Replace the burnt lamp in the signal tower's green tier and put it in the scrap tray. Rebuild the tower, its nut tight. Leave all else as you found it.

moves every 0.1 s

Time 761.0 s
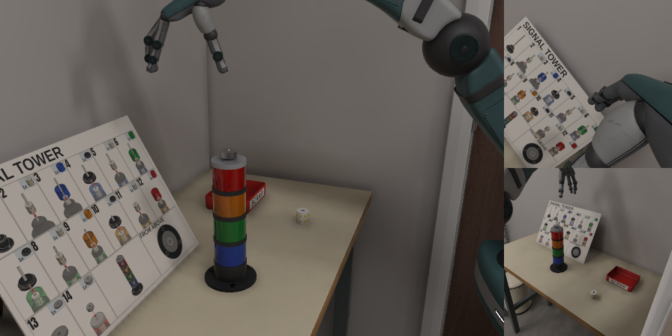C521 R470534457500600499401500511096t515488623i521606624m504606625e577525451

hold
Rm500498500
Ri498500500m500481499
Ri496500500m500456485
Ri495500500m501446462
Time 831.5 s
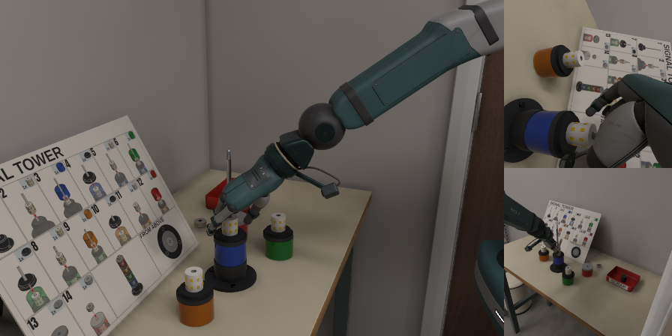C521 R487602450468584544419500442045t516506625i515588626m507544568e602513446

Rt500497500m500500506
R501499500
R503493497500499500500
R506486493500498500500
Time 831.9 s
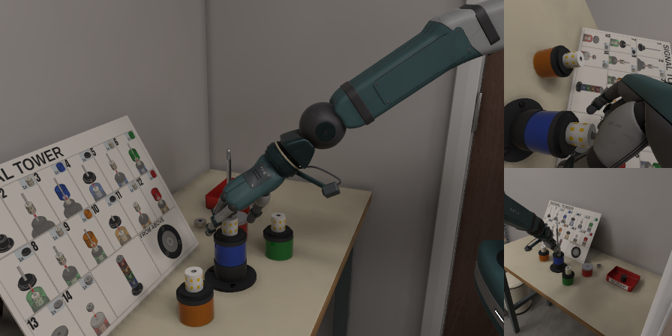C521 R488601449468584544419500442049t516503625i515590626m507544574e603512446

R510479489500497500500
R515479488500497500500
R521487491
R527498495500499499500
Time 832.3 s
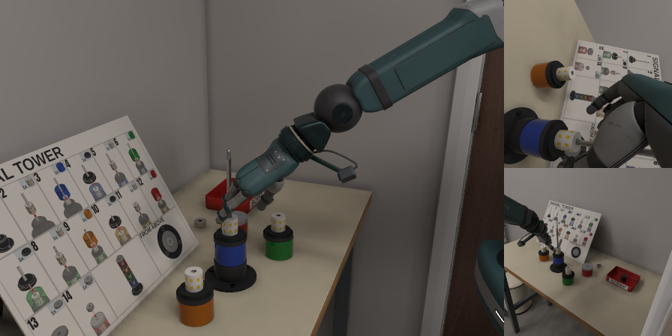C521 R494594445466584543421500439049t516503625i515590626m507544574e613511445

R531509500
R533517507500501500500
R531523518500504500500
R526526528500507500500
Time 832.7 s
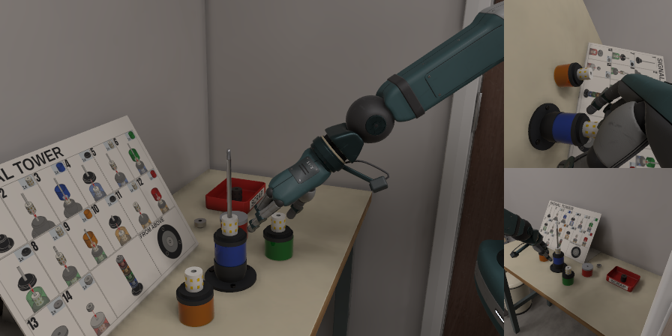C521 R507600448467584544420500440049t516503625i515590626m507544574e622510446

R519525535500509499500
R513523537500510499500
R508518532500508500500
R504512524501506500500
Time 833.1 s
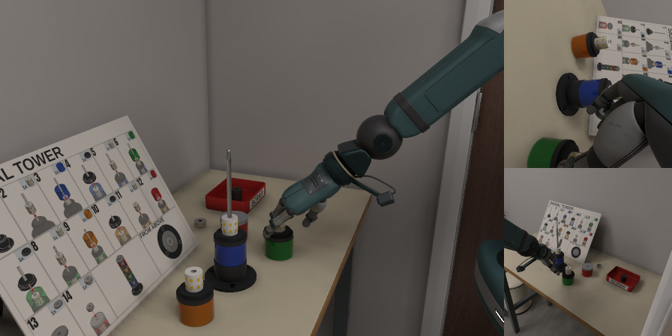C521 R514610461473584547413499451049t516503625i515590626m507544574e621510446

R502506514
hold
hold
hold
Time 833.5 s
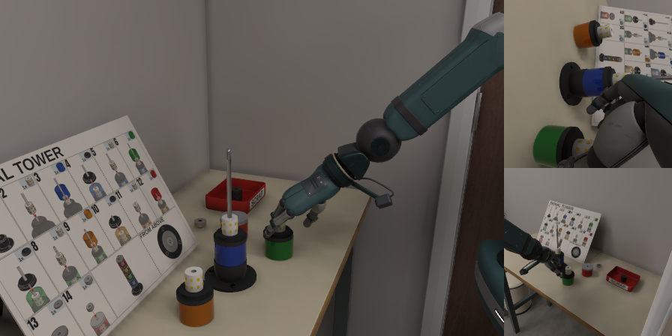C521 R514611465474584548412500453049t516503625i515590626m507544574e620510446

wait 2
Rt499500500i500501500m500500501
Rt499497500i502505500m499501512
Rt500491500i505511500m498509532
Rt500487499i506511499m499538546
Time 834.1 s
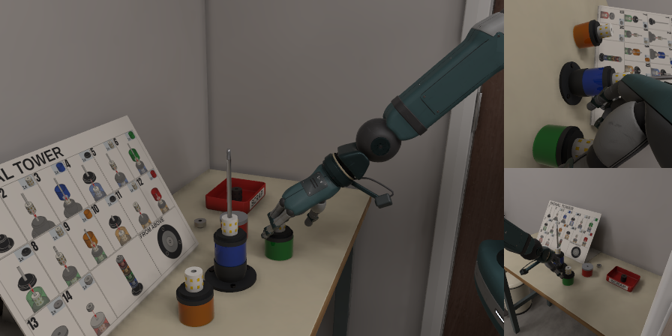C521 R514611465474584548412500453062t515496625i519599626m505548599e620510446

Rt500489498i506509498m501559536
Rm502545516
Rm502527501
Rm500511499
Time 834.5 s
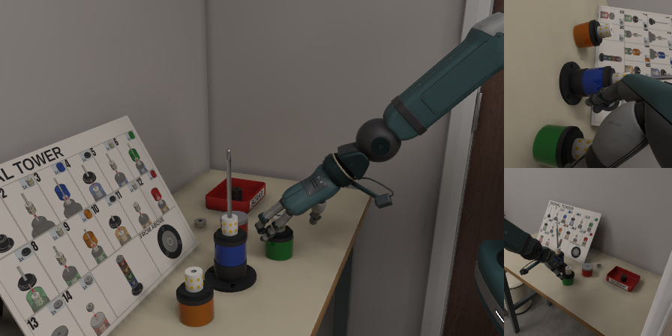C521 R514611465474584548412500453096t515488623i523601626m507603625e620510446

Rm500506500
hold
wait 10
R498507504500501500500t500510502i501493500m500490500
R496515509500502500500i501491500m500488500
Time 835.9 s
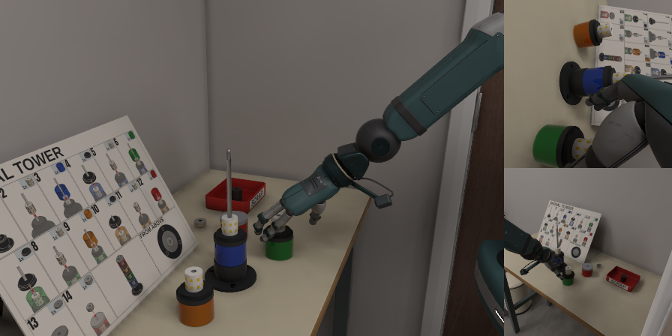C521 R514612465474584548412500453096t515490623i524600626m506604625e619510447

R493521513500503500500t500509501i500491499m500488500
R493523514500503500500t500505500i500499499m500495500
R494522513500503500500t500504500i500498500m500496500
R495518511500503500500t500502500i500499500m500500499
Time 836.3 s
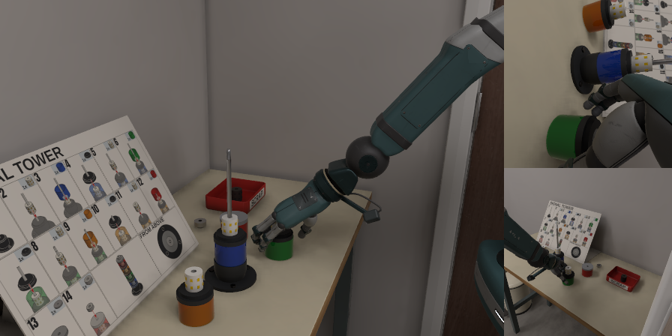C521 R511621471477584549410500457077t515500624i524592625m506593625e608511449

R497510507t500504500i500496500m500498500
Rt500502500i500499500
Rt500506500i500498500m500496500
R501500500t500501500i500501500m500499500
